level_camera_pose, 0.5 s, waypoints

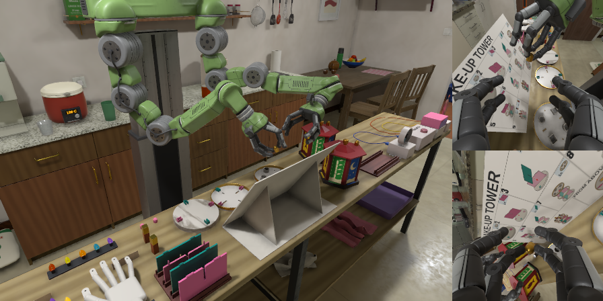R 172 460 906, 65 74 -15, -72 67 18, 42, tips 18 -39 146, 18 19 147, -18 18 148, -18 -12 147. L 267 445 997, -60 58 -56, -68 0 73, 80, tips 19 48 147, 18 -48 146, -18 -48 147, -18 48 147. Base. Camera 709, 0 46 89, 100 0 0
R543615476565574485428567518042t500500500i500500500m500500500r500500500 L567611499440558444432500573080t500500500i500500500m500500500r500500500 B500500500

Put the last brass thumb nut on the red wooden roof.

R544615478565574484428567517042m500488496r500512495 L568612500440557444432500573080i500499500 B489604553
